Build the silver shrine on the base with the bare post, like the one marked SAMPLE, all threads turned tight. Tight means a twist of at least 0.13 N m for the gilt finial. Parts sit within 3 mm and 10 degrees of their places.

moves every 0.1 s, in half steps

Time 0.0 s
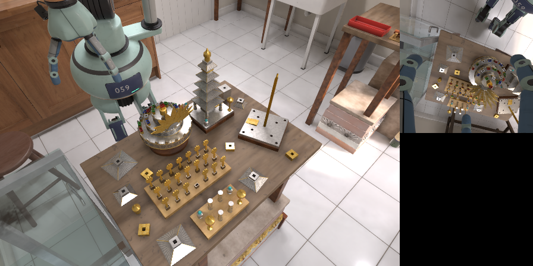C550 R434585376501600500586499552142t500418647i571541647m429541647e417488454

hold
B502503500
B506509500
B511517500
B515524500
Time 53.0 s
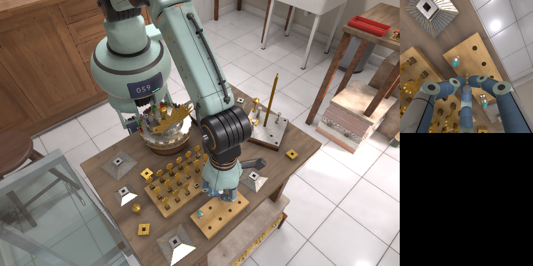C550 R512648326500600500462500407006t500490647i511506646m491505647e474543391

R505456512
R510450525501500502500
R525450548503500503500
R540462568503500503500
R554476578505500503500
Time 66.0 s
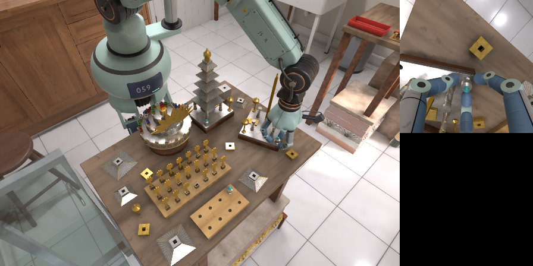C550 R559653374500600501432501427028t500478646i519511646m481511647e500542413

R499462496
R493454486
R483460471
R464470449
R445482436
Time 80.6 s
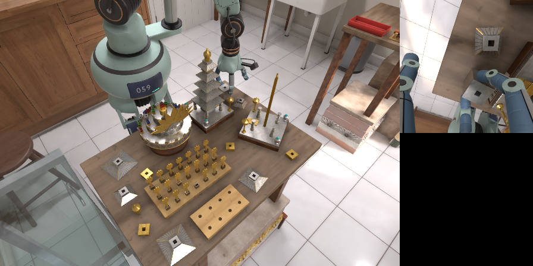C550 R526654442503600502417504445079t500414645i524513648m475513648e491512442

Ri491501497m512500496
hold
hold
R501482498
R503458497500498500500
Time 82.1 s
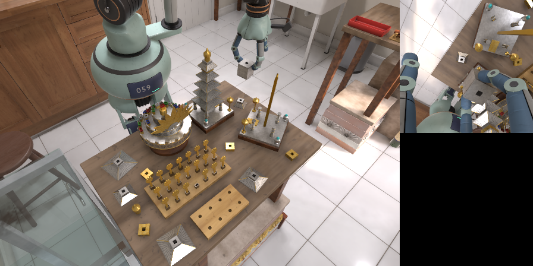C550 R540609419502600503435504424080t500412645i526515648m476513647e470499441

R538426442498480501500
R541432438500480500500
R544442435501480498500
R545456438501482498500
R539476446500484500500
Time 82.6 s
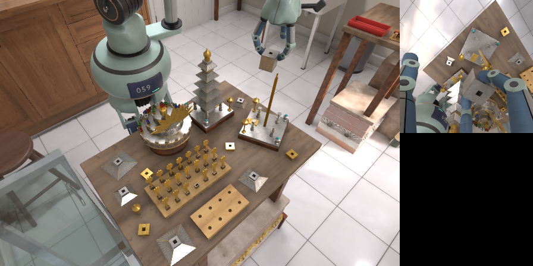C550 R551592403502600504451504413080t500412645i526515648m476513647e475503436

R531494461500488500500
R516500479
R503500495
R500500500
hold
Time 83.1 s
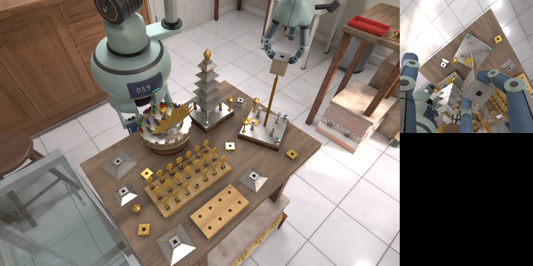C550 R555591397502600504455504411080t500412645i526515648m476513647e479507433

R500502500499500498500
R501510502495498497500
R500516506493496496500
R499522504495496497500
R500522500
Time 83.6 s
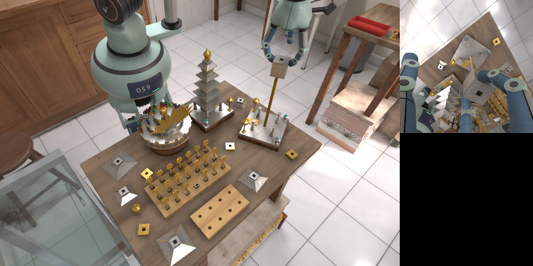C550 R555594398504600500457502410080t500412645i526515648m476513647e478506434

R500524500
R500528500
R500536500498500499500
R500544500496500501500
R501548502484500506500
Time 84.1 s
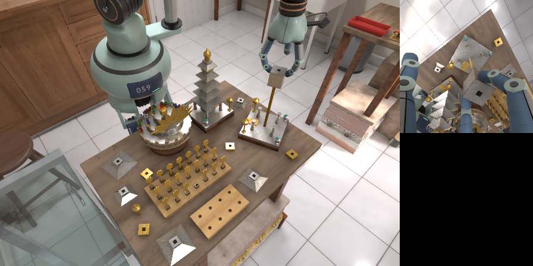C550 R555602398505600499457501410080t500412645i525515648m476513647e481507433

R503546505474500514500
R502544507469500515500
R503544505467500514500
R503544503469500515500
R503546503474500514500
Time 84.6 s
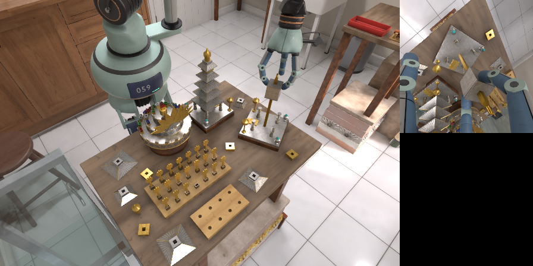C550 R555616398491596472459471414080t500412645i526515648m476513647e489512437

R501554502483500508500
R500560500
R500562500
R500562500
R500562500
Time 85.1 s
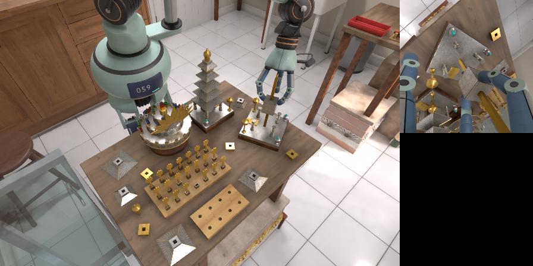C550 R555632398487593465460463416080t500412645i525515648m476514647e498520437

R500562500
R500562500
R500558500
R500544500
R500530500
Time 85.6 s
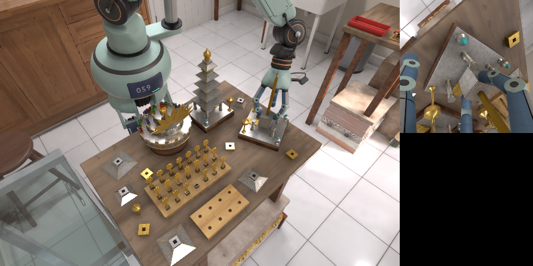C550 R556648398487593465460463416080t500412645i526515648m476514647e504528434

hold
R500504500
hold
hold
Ri502501500m494503500
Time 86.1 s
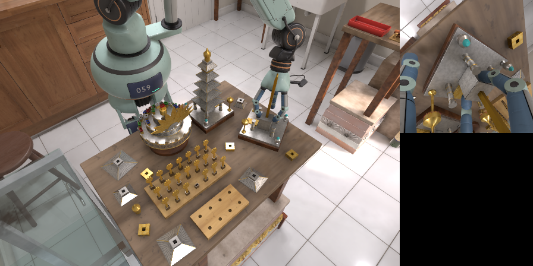C550 R555649398488593465460463416080t500412645i526515648m476514647e504529434

Ri504502500
Ri504503500m494503499
Ri503502500m496503500
Ri501500499m499501500
hold
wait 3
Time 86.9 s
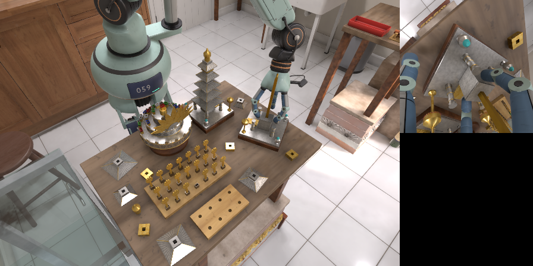C550 R556649398488593465460463416088t500413645i529517647m470517646e504529434

R503486505
R505472512
R505470514
R502474509
R501486504
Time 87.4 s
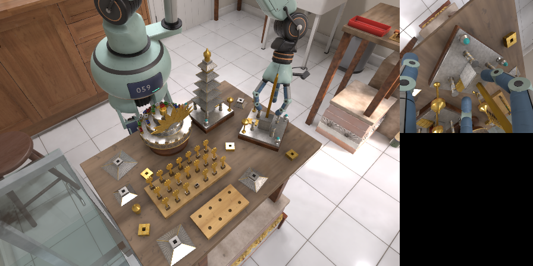C550 R556643400488593465460463416088t500413645i529517647m470517646e502526436

hold
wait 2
Rt500498498i495497500m505497500
Rt500513505
Rt500519507
Rt500521507
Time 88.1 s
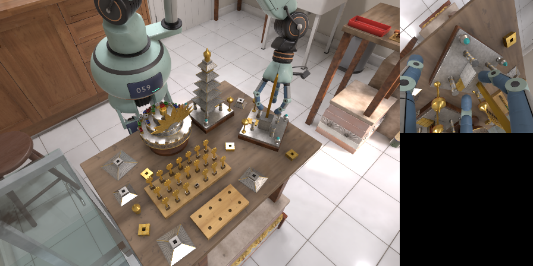C550 R556643400488593465460463416074t500423649i525515647m475515646e502526436

Rt500522505
Rt500522503
Rt500522501
Rt500522500
Rt500522498
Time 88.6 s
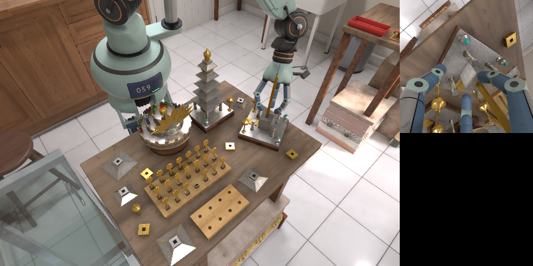C550 R556643400488593465460463416050t500458654i524514647m475515646e502526436

Rt500521496
Rt500521494
Rt500520493
R498496501t500520491
R488476513500506500500t500519489
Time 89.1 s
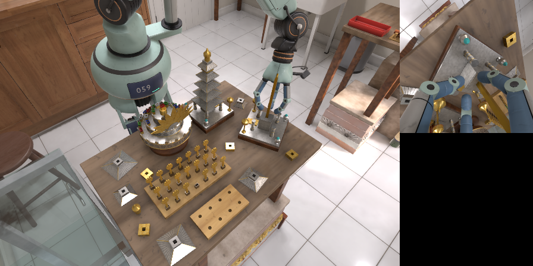C550 R556643400488593465460463416030t500488647i524514647m475515646e502525436

R474456526500512500500t500518488
R458442534502518501500t500517486
R445440535504522501500t500516485
R434436524506528502500t500514484
R424434507506532502500t500512483
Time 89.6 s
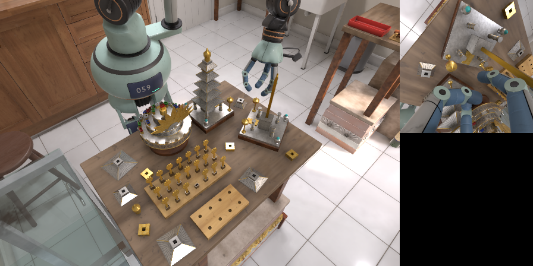C550 R546630408483593469448465422033t500517626i524514647m475515646e491512440

R418438482506534502500t500507491
R414442465508534502500t500504495
R415448453508534500500t500501497
R415454444506534502500
R416458443504532501500t500500498
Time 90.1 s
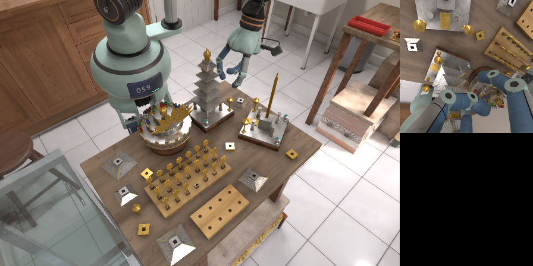C550 R521613399475595483424470442040t500526612i524514647m475515646e473501438

R416462443503532503500t500500497
R416468443505532503500t500501497
R413474440505534503500t500501497
R411478439503534503500t500501497
R410482441501534504500t500501497
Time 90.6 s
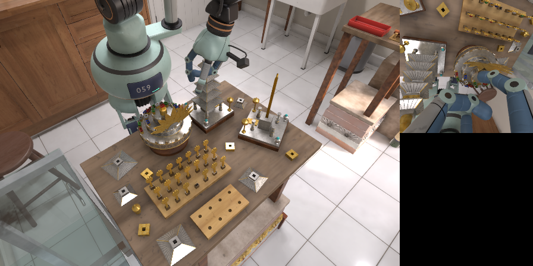C550 R500605385471595495411471464040t500527608i524514647m475515646e461497434

R411492445503534505500t500500497
R409500445503534505500t500500497
R407508446502534507500t500500496
R410518449502534509500
R415528453501534511500
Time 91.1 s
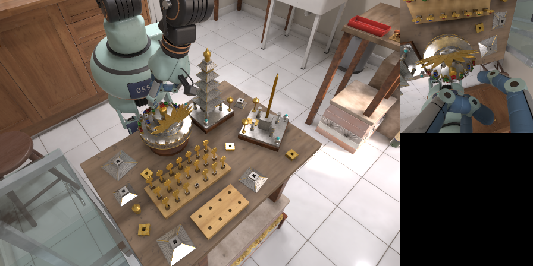C550 R472605369467594509406467497041t500528602i524514647m475515646e455499425

R415540455503534511500t500501500
R420554458503534513500
R425566464502534515500
R433576470500534515500
R440586476500532516500
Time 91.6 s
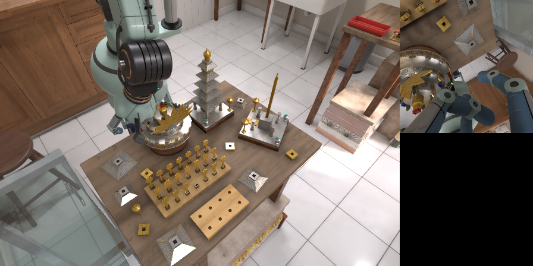C550 R451621359462589524414456526041t500529602i524514647m475515646e454510408

R449592482499530518500
R456594486499528518500
R461596492499524518500
R469594494500522516500
R478582496498516514500
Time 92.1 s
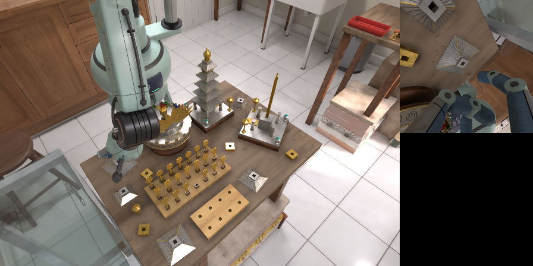C550 R439646355455582536432442546041t500529602i524514647m475515646e454531389

R488560499497508510500
R496532501497504503500
hold
hold
R500500500
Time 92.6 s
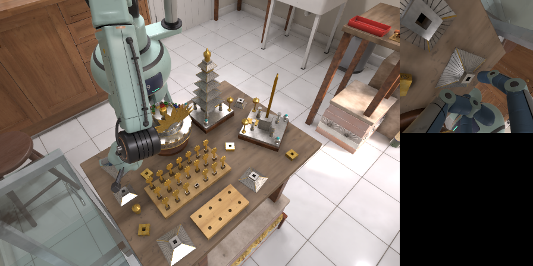C550 R437655355453580537437440550041t500529602i524514647m475515646e454537385

R500500500
R498506501
R498516501502500501500
R498522501
R499522502
R500516500
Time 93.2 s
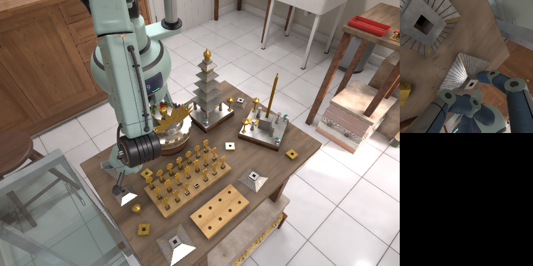C550 R436659356453580538437440549041t500529602i524514647m475515646e455540384

R500508500
hold
hold
hold
Ri495497501m505497501
hold
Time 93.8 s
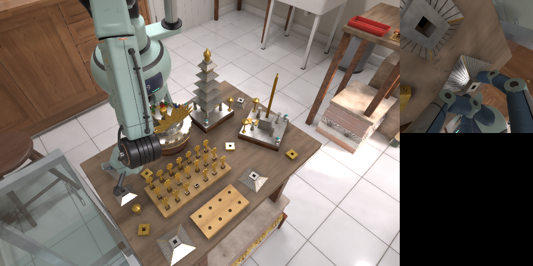C550 R436660356453580537437440549040t500529602i524514647m476514647e455541383

Ri495497501m505497501
Ri493496499m506496500
Ri493496499m506496500
Rm506497499
Ri492495498m508496498
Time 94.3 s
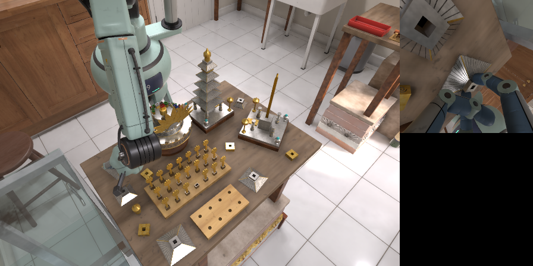C550 R436660356453580537437440549030t500529602i517510648m482510648e455541383

Ri491494497m510496497
Ri489494495m511496496
Rm512496495
Ri488495495m513497495
Ri488496495
R501500498
R502482499501498498500
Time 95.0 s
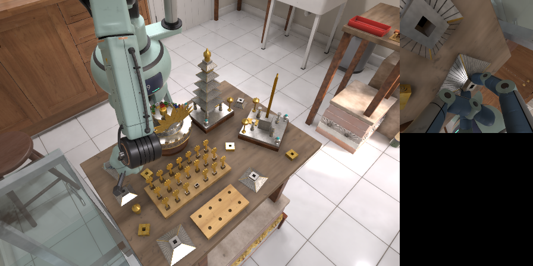C550 R436659356453580538437440549028t500529602i517508648m483508648e455541383

R506458493499496498500
R524436481500488492500
R541424470502478486500
R553420462500470484500
R560424460500468484500
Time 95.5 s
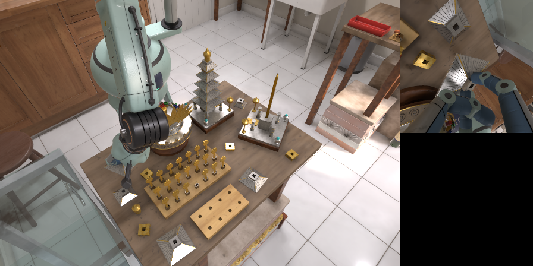C550 R446640348456585529423448536027t500529602i517507648m484508648e456529391

R565432465500466484500
R568436468500464485500
R573442476499464487500
R577446483497464487500
R578450494495464488500
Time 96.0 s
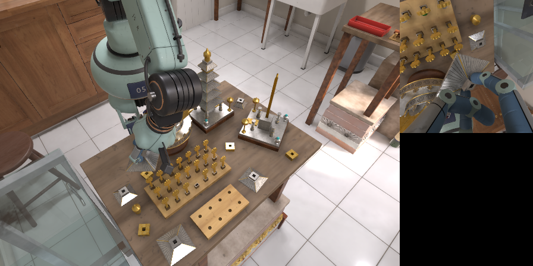C550 R464626342460590515410458510027t500529602i517507648m484508648e461521399

R582452503494464490500
R585456516496464493500
R586460525495464495500
R588462534493464496500
R590464542493462496500
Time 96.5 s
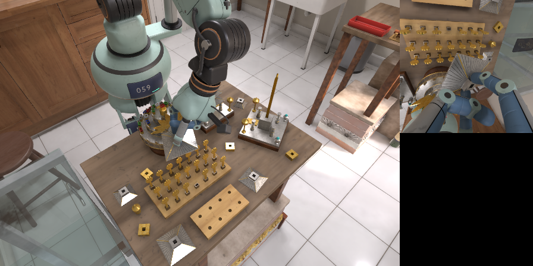C550 R487614346463593496409463481027t500529602i517507648m484508648e468513411

R590466551494462498500
R589468555494464500500
R588470558493464502500
R589470563491464502500
R586472566493466504500
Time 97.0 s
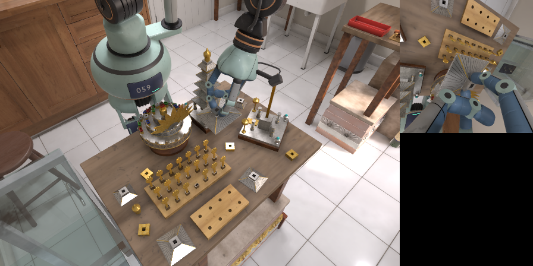C550 R514604363468591475423459451027t500529602i517507648m484508648e473507425

R585474568492468506500
R585476568492468506500
R583478568492468506500
R581480569491468510500
R582480571491468510500
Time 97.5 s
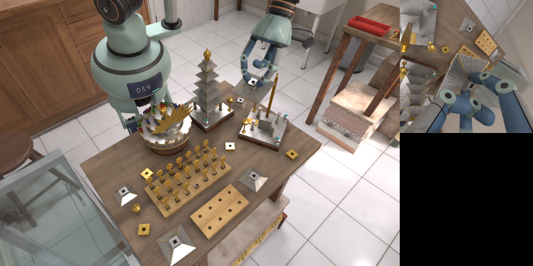C550 R537598382471586458445449434027t500529602i517507648m484508648e481507435

R582482571491470510500
R574488565493474513500
R562496554493478511500
R546504539494484507500
R523504523497490503500
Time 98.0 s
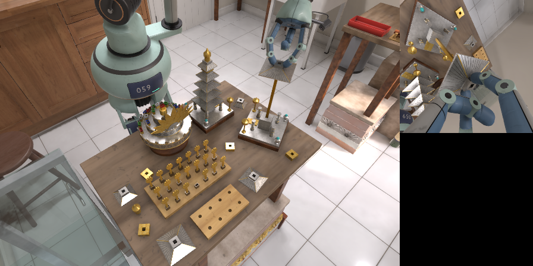C550 R554596396474580447464441428027t500529602i517507648m484508648e491512443

hold
R500500500
hold
R501502498500502500500
R499508496494506500500
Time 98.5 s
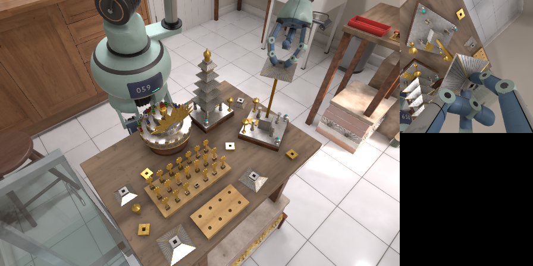C550 R554596396473580446464440429027t500529602i517507648m484508648e492512444

R500518494487508501500
R501524496491506502500
R501526498
R498526499
R500528500
